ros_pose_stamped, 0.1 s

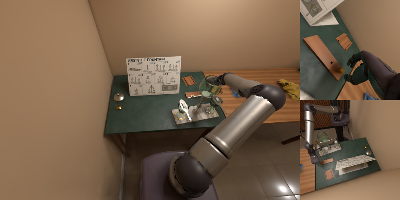R 645 -378 85, 6 -23 -97, 96 26 0, 29, tips 15 25 125, 24 69 125, 6 69 125, -10 40 66, -22 39 59. Base. Camera 17 145 795, 61 -5 -79, -8 -100 0
pose: {position: {x: 0.6448, y: -0.3781, z: 0.0849}, orientation: {x: 0.602, y: 0.789, z: -0.074, w: 0.097}}
gripper: {position: 0.0291}
thumb: {thumb_x: 0.0151, thumb_y: 0.0248, thumb_z: 0.1247}
index: {index_x: 0.0236, index_y: 0.0690, index_z: 0.1254}
middle: {middle_x: 0.0063, middle_y: 0.0689, middle_z: 0.1253}
ring: {ring_x: -0.0099, ring_y: 0.0399, ring_z: 0.0659}
little: {little_x: -0.0216, little_y: 0.0391, little_z: 0.0593}
base: {forward: 0.0000, left: 0.0000, turn_left: 0.000}

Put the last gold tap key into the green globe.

pose: {position: {x: 0.6443, y: -0.3778, z: 0.0788}, orientation: {x: 0.602, y: 0.789, z: -0.074, w: 0.097}}
gripper: {position: 0.0295}
thumb: {thumb_x: 0.0151, thumb_y: 0.0256, thumb_z: 0.1244}
index: {index_x: 0.0236, index_y: 0.0689, index_z: 0.1254}
middle: {middle_x: 0.0063, middle_y: 0.0695, middle_z: 0.1250}
ring: {ring_x: -0.0099, ring_y: 0.0399, ring_z: 0.0656}
little: {little_x: -0.0214, little_y: 0.0391, little_z: 0.0594}
base: {forward: -0.0002, left: 0.0002, turn_left: 0.000}
